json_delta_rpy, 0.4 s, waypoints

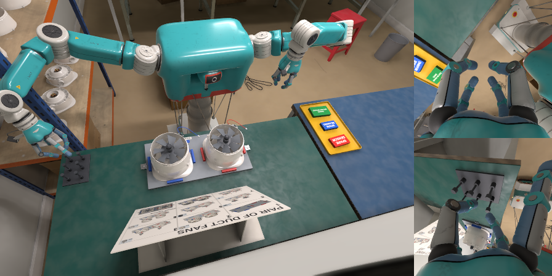R 369 -630 88, 34 31 -89, -68 73 0, 23, tips 0 -21 122, 96 0 109, 0 16 122, -93 0 112. L 302 265 180, 1 -1 -100, -6 -100 1, 31, tips 0 22 123, 22 0 123, 0 -22 123, -22 0 123. Base. Camera 846 -262 764, -50 20 -84, 28 96 6

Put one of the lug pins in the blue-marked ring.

{"right": {"position": {"x": -0.7, "y": -5.2, "z": -4.5}, "rotation": {"roll": 0.5, "pitch": -0.1, "yaw": -0.6}, "grip": 0.07, "thumb": {"thumb_x": 0.0, "thumb_y": 5.1, "thumb_z": -1.4}, "index": {"index_x": -0.6, "index_y": 0.0, "index_z": 0.0}, "middle": {"middle_x": 0.0, "middle_y": -3.7, "middle_z": -2.1}, "ring": {"ring_x": -1.6, "ring_y": 0.0, "ring_z": -1.7}}, "left": {"position": {"x": 0.4, "y": 0.3, "z": -0.3}, "thumb": {"thumb_x": 0.0, "thumb_y": -0.1, "thumb_z": -0.3}, "index": {"index_x": 0.3, "index_y": 0.0, "index_z": 0.1}, "middle": {"middle_x": 0.0, "middle_y": -0.3, "middle_z": 0.1}, "ring": {"ring_x": 0.3, "ring_y": 0.0, "ring_z": -0.2}}}
